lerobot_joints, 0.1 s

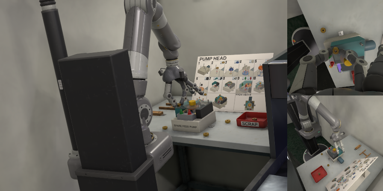R joints 15 17 23 109 -26 65 21, 544 42 128, -1 0 -100, 89 -45 -1, 18, tips 0 -20 175, 30 126 156, 0 22 177, -30 126 155. Torso joints 654. Camera -987 -660 597, 84 48 -24, 46 -87 -16
{"j1.pos": 15.3, "j2.pos": 17.5, "j3.pos": 23.3, "j4.pos": 109.3, "j5.pos": -25.6, "j6.pos": 64.9, "j7.pos": 20.9, "grip.pos": 12, "thumb_x.pos": 0.0, "thumb_y.pos": -20.0, "thumb_z.pos": 175.1, "index_x.pos": 30.3, "index_y.pos": 125.7, "index_z.pos": 155.6, "middle_x.pos": 0.0, "middle_y.pos": 21.6, "middle_z.pos": 177.4, "ring_x.pos": -30.3, "ring_y.pos": 126.4, "ring_z.pos": 155.2, "t1.pos": 654.2}

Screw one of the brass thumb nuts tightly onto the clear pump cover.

{"j1.pos": 11.2, "j2.pos": 17.1, "j3.pos": 18.7, "j4.pos": 109.2, "j5.pos": -24.1, "j6.pos": 64.4, "j7.pos": 45.1, "grip.pos": 2, "thumb_x.pos": 0.0, "thumb_y.pos": -8.7, "thumb_z.pos": 170.8, "index_x.pos": 30.3, "index_y.pos": 125.8, "index_z.pos": 155.5, "middle_x.pos": 0.0, "middle_y.pos": 13.0, "middle_z.pos": 174.6, "ring_x.pos": -30.3, "ring_y.pos": 126.5, "ring_z.pos": 155.2, "t1.pos": 654.2}
